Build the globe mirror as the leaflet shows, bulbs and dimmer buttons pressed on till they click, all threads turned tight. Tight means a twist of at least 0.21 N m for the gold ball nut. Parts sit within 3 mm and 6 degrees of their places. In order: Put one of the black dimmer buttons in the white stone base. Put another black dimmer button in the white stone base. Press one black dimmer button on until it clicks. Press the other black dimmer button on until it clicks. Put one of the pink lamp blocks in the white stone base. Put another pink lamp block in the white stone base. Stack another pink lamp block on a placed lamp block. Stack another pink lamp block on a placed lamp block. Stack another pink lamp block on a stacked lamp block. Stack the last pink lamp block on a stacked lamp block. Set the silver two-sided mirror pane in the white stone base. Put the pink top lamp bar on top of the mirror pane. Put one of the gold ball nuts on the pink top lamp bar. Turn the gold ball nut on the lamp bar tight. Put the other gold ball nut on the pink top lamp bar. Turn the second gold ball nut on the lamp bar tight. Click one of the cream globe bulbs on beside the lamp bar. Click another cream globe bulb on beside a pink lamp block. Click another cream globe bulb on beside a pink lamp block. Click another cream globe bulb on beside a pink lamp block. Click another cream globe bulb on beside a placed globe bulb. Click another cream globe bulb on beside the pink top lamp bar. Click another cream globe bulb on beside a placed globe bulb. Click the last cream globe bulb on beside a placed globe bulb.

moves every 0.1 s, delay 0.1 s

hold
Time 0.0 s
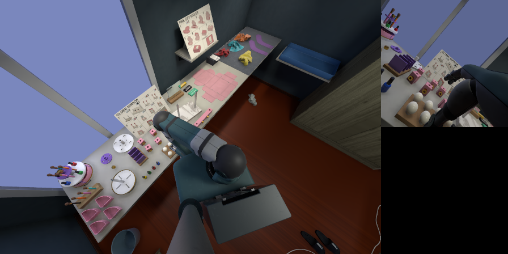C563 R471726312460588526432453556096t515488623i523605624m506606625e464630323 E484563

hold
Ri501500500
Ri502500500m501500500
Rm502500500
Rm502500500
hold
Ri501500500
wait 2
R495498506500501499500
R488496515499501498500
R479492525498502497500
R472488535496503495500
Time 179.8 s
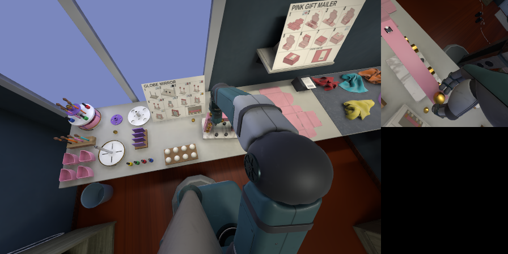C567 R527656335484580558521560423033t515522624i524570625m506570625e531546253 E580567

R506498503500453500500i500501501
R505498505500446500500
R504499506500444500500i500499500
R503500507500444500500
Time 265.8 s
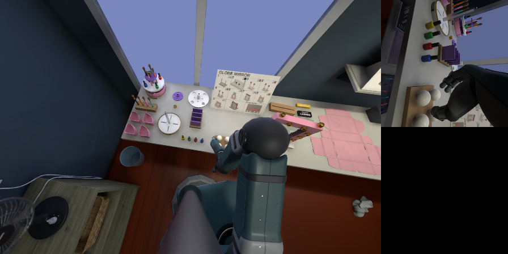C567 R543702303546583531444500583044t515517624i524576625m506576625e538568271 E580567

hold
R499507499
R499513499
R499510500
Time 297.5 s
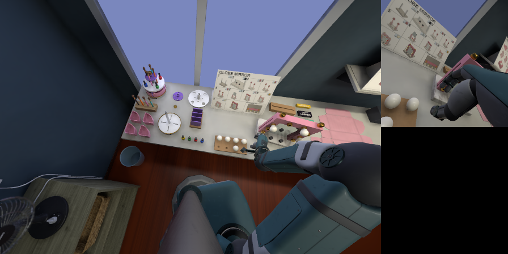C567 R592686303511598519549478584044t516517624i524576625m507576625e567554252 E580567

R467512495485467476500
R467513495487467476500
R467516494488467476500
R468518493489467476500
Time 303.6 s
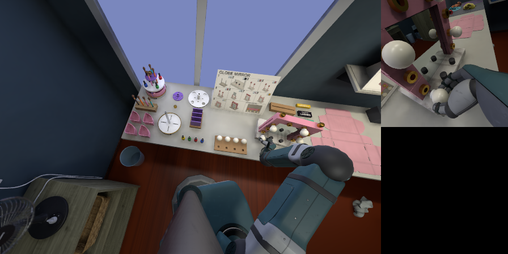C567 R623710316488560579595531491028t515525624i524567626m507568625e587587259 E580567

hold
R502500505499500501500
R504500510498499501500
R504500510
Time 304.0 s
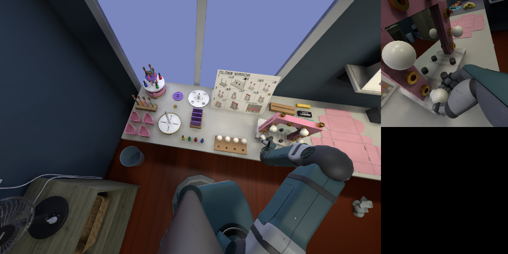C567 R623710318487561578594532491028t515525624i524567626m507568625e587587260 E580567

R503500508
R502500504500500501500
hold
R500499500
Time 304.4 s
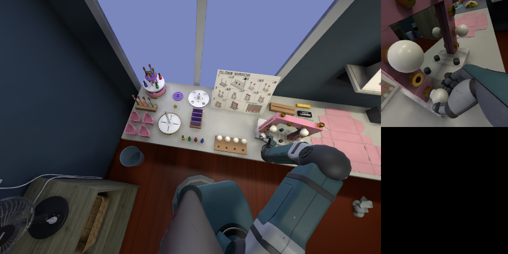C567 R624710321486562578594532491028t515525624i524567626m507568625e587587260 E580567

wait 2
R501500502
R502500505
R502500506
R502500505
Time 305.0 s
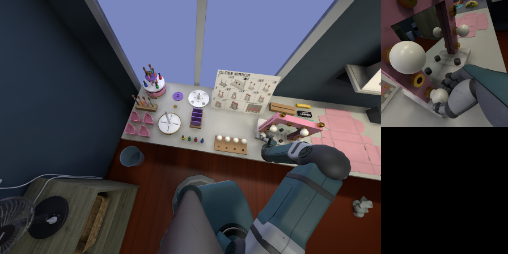C567 R625710322486561578594532491028t515525624i524567626m507568625e587588260 E580567

hold
hold
R500500500
R499499497
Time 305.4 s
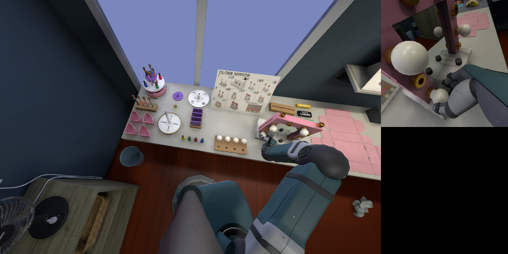C567 R625711323486562578594533491027t514525624i524567625m507568625e587588261 E580567

hold
hold
Rt501512497i499493498m500494498
Rt500504499i500498499m500498499
Rt500499500i500501500m500501500
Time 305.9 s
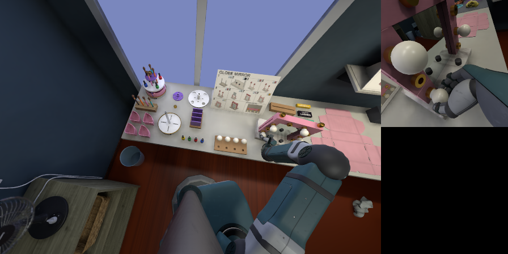C567 R625710322486561578594532491029t515524624i525568625m507569625e586588260 E580567

Rt500497500i500503500m500503500
Rt500495500i500505500m500505500
Rt500493500i499508500m500508500
R500500499t500495500i499506500m500505500
Ri499503500
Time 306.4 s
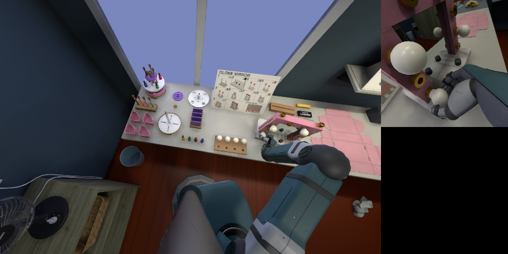C567 R625710322486561578594532491042t515518625i524575626m507576626e587587260 E580567

hold
Ri500499500
R500499499
R499496492500501500500
R498492485500501499500t500501500
R494485479496495494500
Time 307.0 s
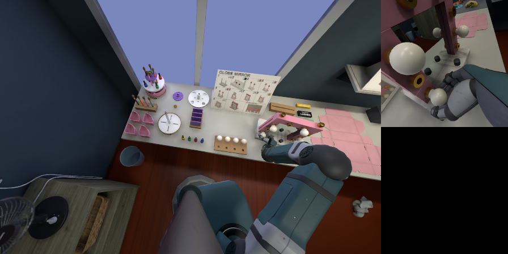C567 R624710320487562578594532491044t515517624i524576626m507577625e587586260 E580567

R487481477491488489500
R479481486487479482500
R474484497483471477500
R471489504482468475500
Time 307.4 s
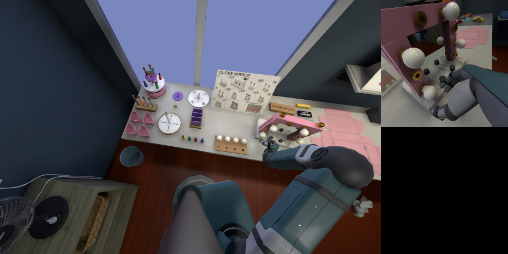C567 R619703312485572567599515505043t515518624i524576626m507577625e585577257 E580567

R470492505482467475500
R470494504482467475500
R469495504483467474500
R469496504484467473500
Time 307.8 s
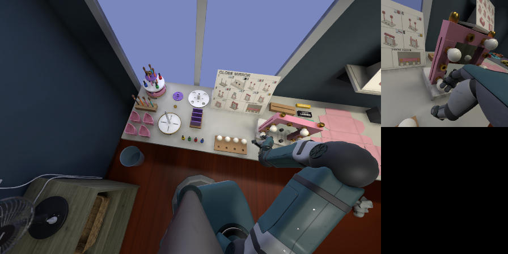C567 R607699311491592538584487552043t515518624i524576626m507577625e579570258 E580567

R469497503485467473500
R468498502486467473500
R468499502486467473500
R471502502488469474500
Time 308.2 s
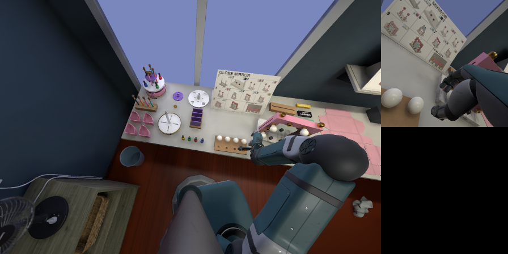C567 R594698311522596517532476592043t515518624i524576626m507577625e569567262 E580567

R477507502490473476500
R488514502494484485500
R499519502497494495500
R502513502499499499500
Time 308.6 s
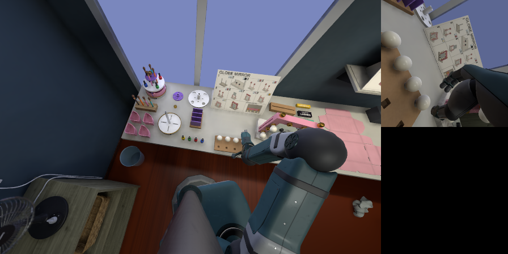C567 R587701311543589516496484599043t515518624i524576626m507577625e566570265 E580567

hold
hold
R500500499
hold
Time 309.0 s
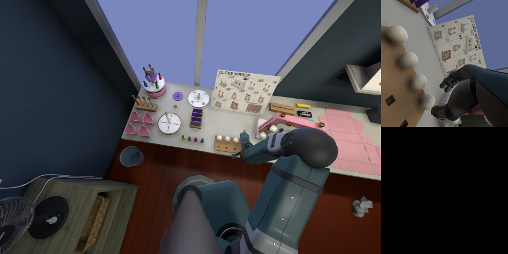C567 R588704312544589516495485599043t515518624i524576626m507577625e566573267 E580567

hold
R502508501
R505516502500501500500
R506518502
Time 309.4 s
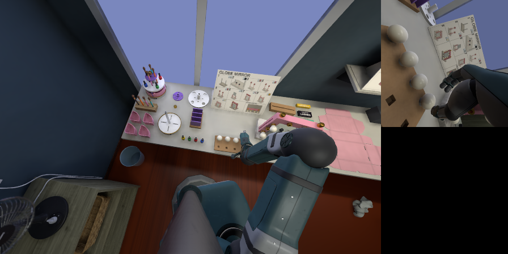C567 R589707312544589516496485599043t515518624i524576626m507577625e567576268 E580567

R506517501500501500500
R505516501
R504513501500501500500
R502508501
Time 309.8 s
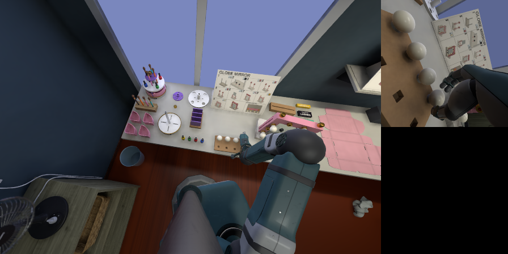C567 R591714313544589515497485599043t515518624i524576626m507577625e569582269 E580567

hold
hold
R500499500
Rt500505500i500494500m500495500
hold
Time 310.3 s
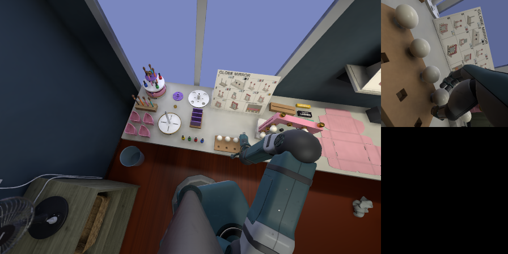C567 R591716313544589515497485599043t515518624i524576626m507577625e569584270 E580567

Rt500505500i500494500m500495500
Rt500504500i500494500m500495500
Rt500499500i500499500m500495500
Rm500495500
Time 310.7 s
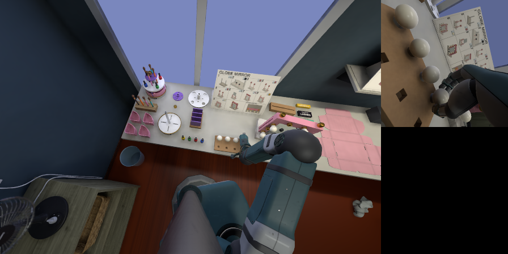C567 R591716313544589515497485599033t515522625i524570626m507570625e569584270 E580567

Rt501502499i500497499m500499499
Rt501510499i500494499m500498499
Rt501515497i499492498m500496498
hold
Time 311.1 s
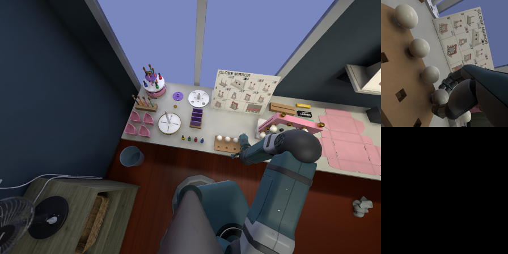C567 R591716313544589515497485599032t515522624i524569626m507568625e569584270 E580567

R500498500i499492498m499495498
R500490500
R501480499
R502470498501502501500
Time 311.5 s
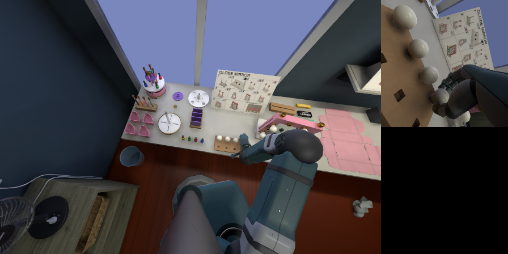C567 R591714313544589515497485599029t515523624i524569626m506568625e569582269 E580567

R506464497503506504500t501513497i499491498m500494498
R518469491506516512500
R530478485510525519500
R536485481514530522500t502514497i498491498
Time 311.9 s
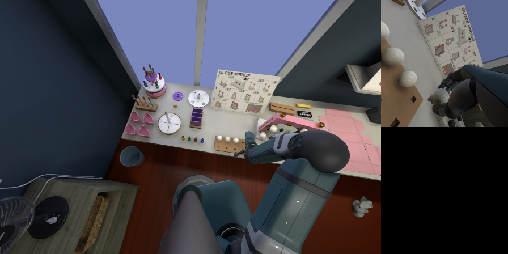C567 R596699310535593514516479596029t514523624i525568626m506567625e572568261 E580567

R538488480515532523500
R538488479516532522500t502515497
R538489477517532521500t502516496i499490497m500493498
R538490477518532521500
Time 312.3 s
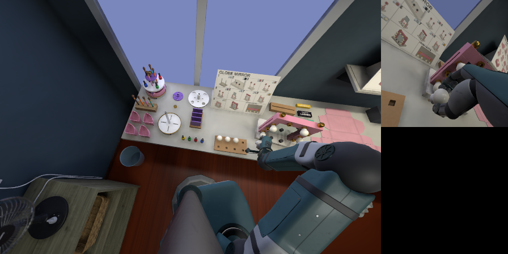C567 R609695304513596523561474575029t514523624i524568626m506567625e578565255 E580567

R538490477519532520500
R538490477520531519500
R539490478521531519500
R542490481522531519500
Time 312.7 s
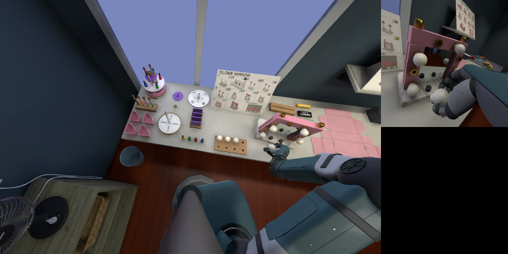C567 R625690296500588547594484530029t514523624i525568625m507567625e586563246 E580567

R545491484522530518500
R547492488522528516500
R550492493521526515500
R551492499520523513500
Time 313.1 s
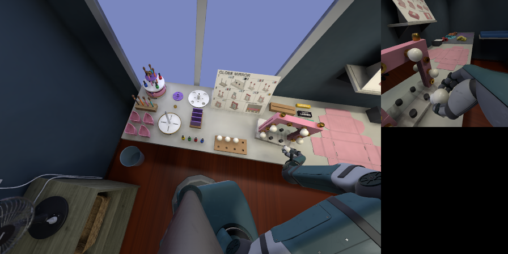C567 R644685291506568573598509484029t514524624i525568625m507567625e592564240 E580567

R550493504518520512500
R543495510514516511500
R535496516511511509500
R522497518507506506500
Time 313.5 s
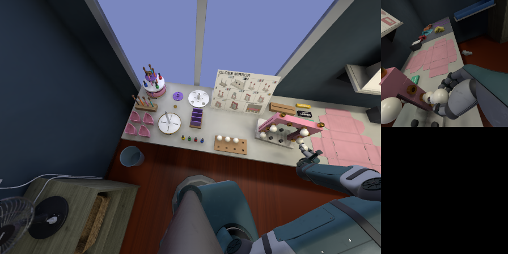C567 R667681295519548585584537460029t514524624i525568625m507567625e598570239 E580567

R512498517503502504500
R505500510
hold
Rt503516497i498490498
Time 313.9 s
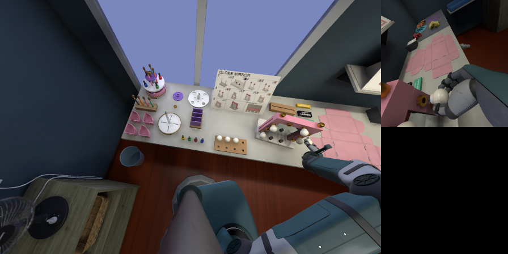C567 R671681301520546587580543459029t514524624i525568625m507567625e598572240 E580567

hold
R500499500500500501500
R500500502501503505500
R500500505502505509500
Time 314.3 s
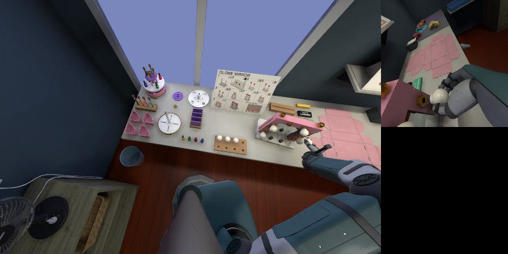C567 R671681301520546587579545459029t515523624i524568626m507567625e598572240 E580567

R499501507503506511500
R500500508502507511500
R501500508501504508500
R502500507
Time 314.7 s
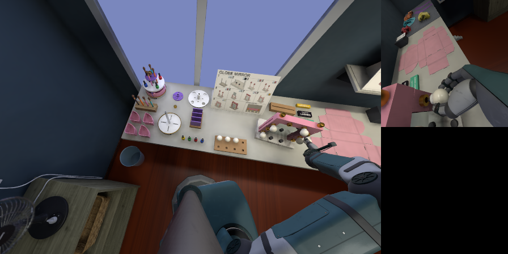C567 R671681304520546587568557454029t515523624i524568626m507567625e597572241 E580567

R501500504500500501500
hold
hold
hold
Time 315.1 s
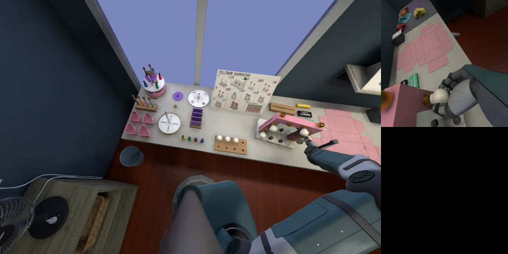C567 R672681306520546586566559453029t515523624i524568626m507567625e597572242 E580567

R502500502
R503500505501500500500
R502501506
R502500505500500501500
R502500504
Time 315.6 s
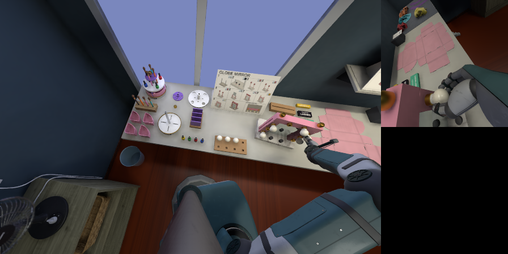C567 R673681308520546587566559454029t515523624i524568626m507567625e597573242 E580567

hold
R500500500
R499500497500500499500
hold
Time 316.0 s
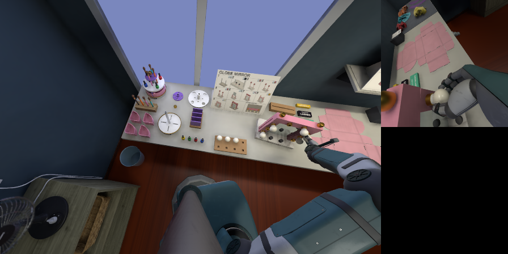C567 R673681308520546587565560453028t515523624i524567626m506567625e597573242 E580567

R499500498
hold
Rt501517495m500495498
Rt500513497i499493498m500496499
Rt500504499i500498499m500499499
Rt500499500i500501500m500501500
Rt500497500i500503500m500503500
Rt500496500i500505500m500505500
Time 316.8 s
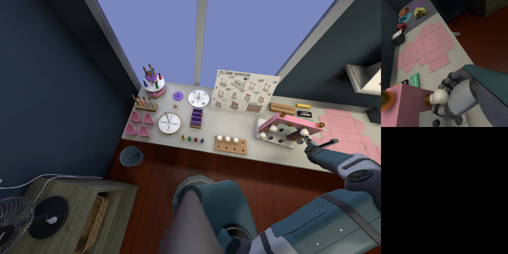C567 R673681307520546587566559454032t516521625i524569626m507568625e597573242 E580567

Rt500494500i500508500m500508500
hold
Rt500499500i499503500
hold
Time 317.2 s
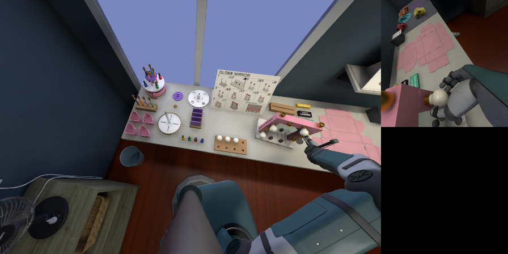C567 R672681307520546587566559454045t516516625i524577626m507576625e597573242 E580567

Rt500502500
R500499499
R498498495500501500500
R495496488
R487494480497498498500
R476493477494493496500
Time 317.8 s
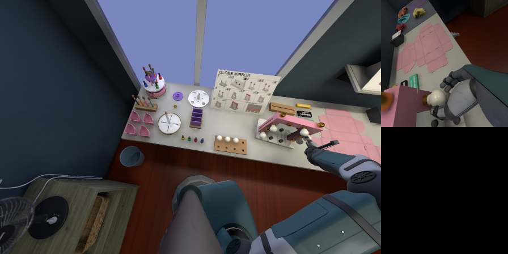C567 R671680303520546586566559453044t516517625i523577626m507576625e596569240 E580567

R464497488489484492500
R455503502484475488500
R451507510482470486500
R450507512481469486500
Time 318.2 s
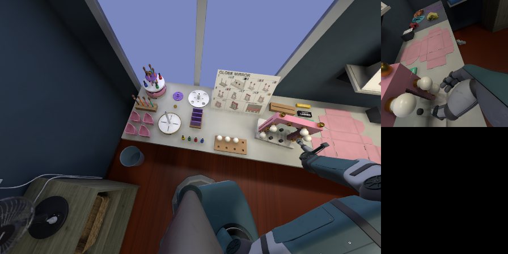C567 R654680299505561579585539465044t516517625i523577626m507576625e590562240 E580567

R450506512482468485500
R448507513483468485500
R447507514483467484500
R447508514483466484500
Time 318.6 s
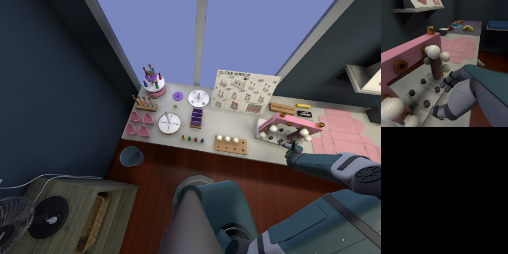C567 R631684303488581558599513504044t516517625i523577626m507576625e583559245 E580567

R447508514484466483500
R446507514485465483500
R445508514486464482500
R445508513487464481500
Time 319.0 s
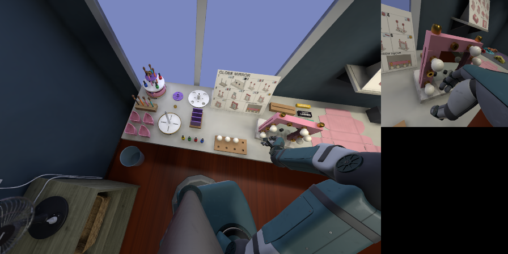C567 R611688306487594533588495547044t516517625i523577626m507576625e577558249 E580567

R445508512487464481500
R445508512488464481500
R445509512490463481500
R445510511491463480500
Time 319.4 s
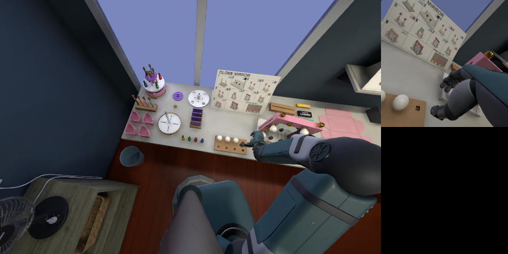C567 R589691310505599512547488587044t516517625i523577626m507576625e566558256 E580567

R445509510492463480500
R447510509493464480500
R454513508495468482500
R463517507496474485500
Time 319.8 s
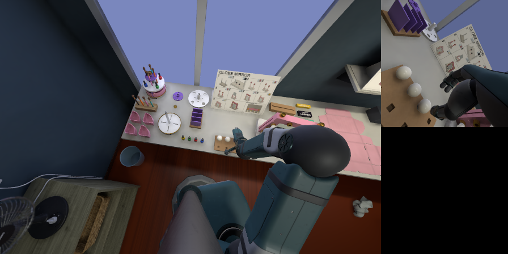C567 R565696314533594510484495599044t516517625i523577626m507576625e551561265 E580567

R480519505498485492500
R495519503
R501512501500500500500
hold
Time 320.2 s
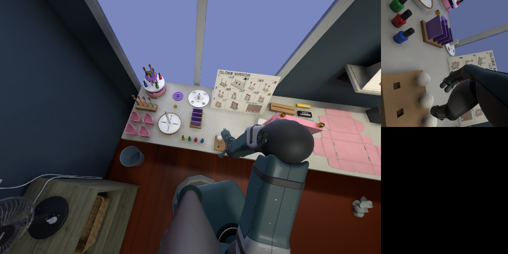C567 R559703315541590515466500594044t516517625i523577626m507576625e548567269 E580567

R499500500
hold
R501502500
R503508501
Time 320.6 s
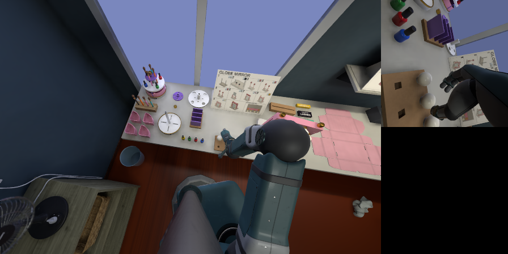C567 R559704316541590515466500594044t516517625i523577626m507576625e548568269 E580567

R505515501500501500500
R505518502
R505518502501501500500
R505516502501501500500
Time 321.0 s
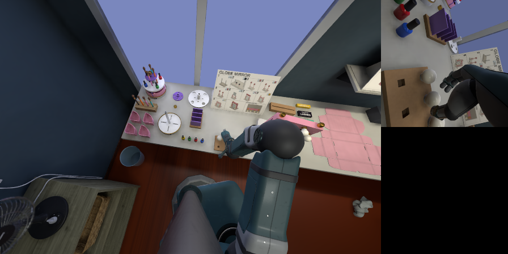C567 R561710316541590514467500594044t516517625i523577626m507576625e550573272 E580567

R504514501500501500500
R502508500
hold
hold
